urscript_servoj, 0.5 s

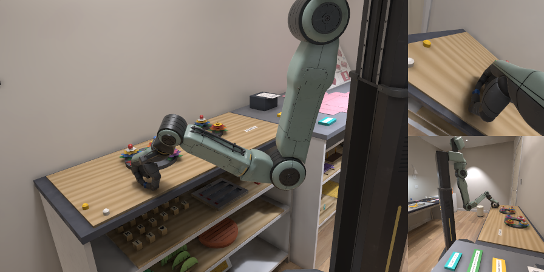R joints -3 4 117 -28 -90 38, 571 -57 8, 5 -4 -100, 74 -67 7, 3, tips 22 39 128, 24 71 130, 8 53 82, -14 49 73. Torso joints 575. Base. Camera 324 800 514, 6 -93 -37, -100 -4 -6
servoj([-0.0573, 0.0623, 2.0464, -0.4845, -1.5624, 0.6588])
rq_move(248)
set_thumb([0.022, 0.039, 0.128])
set_index([0.024, 0.071, 0.130])
set_middle([0.008, 0.053, 0.082])
set_ring([-0.014, 0.049, 0.073])
set_torso([0.575])
set_base([0.000, 0.000, 0.0000])

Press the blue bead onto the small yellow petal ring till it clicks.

servoj([-0.0116, 0.0882, 2.1438, -0.4667, -1.6579, 0.5750])
rq_move(255)
set_thumb([0.023, 0.047, 0.125])
set_index([0.025, 0.063, 0.127])
set_middle([0.008, 0.053, 0.076])
set_ring([-0.014, 0.050, 0.068])
set_base([0.000, 0.000, 0.0003])
